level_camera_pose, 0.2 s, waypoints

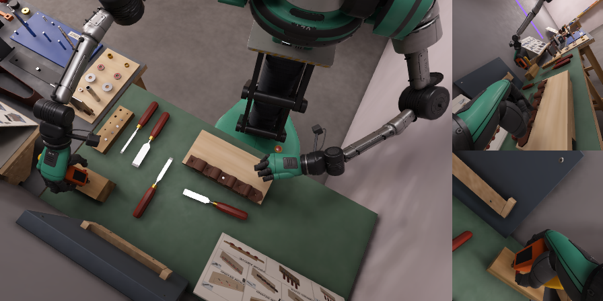R -401 757 180, 0 100 -1, -39 -1 -92, 54, tips 15 7 124, 21 73 125, 4 79 125, -13 74 122, -28 73 109. L 134 804 224, -50 87 -1, 87 50 1, 0, tips 21 -44 81, 18 -46 124, 6 -44 74, -10 -40 66, -22 -39 60. Base. Camera 1732, 3 94 33, 100 -4 0
R400689295500600499461499408054t500500500i500500500m500500500r500500500l500500500 L534701306450587499587550501000t500500500i500500500m500500500r500500500l500500500 B500500500

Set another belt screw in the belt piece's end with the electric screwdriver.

R400690295500600500461500408052i500498500r500495500l500495500 L533701306i500499501
